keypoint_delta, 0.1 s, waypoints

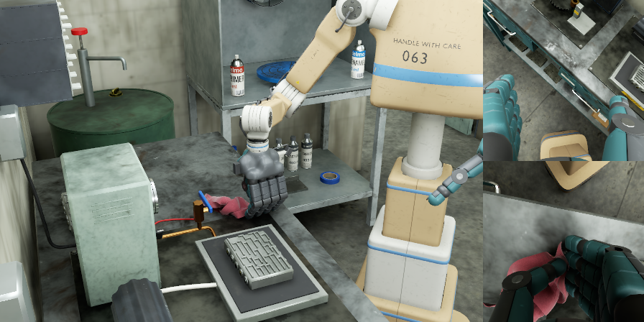R 34 805 1361, 1 100 -3, 51 -3 -86, 0, tips 0 -9 175, 43 13 181, 14 13 181, -14 13 181, -43 13 181. L 480 589 948, -41 82 -40, -87 -21 45, 156, tips 0 97 180, 43 -93 183, 14 -93 183, -14 -93 183, -43 -93 183. Camera 837, -1 44 90, 100 2 0

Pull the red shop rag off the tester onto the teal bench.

R501485499498500502498501502t500516492i500492498m500492498r500492498l500492498 L500500500
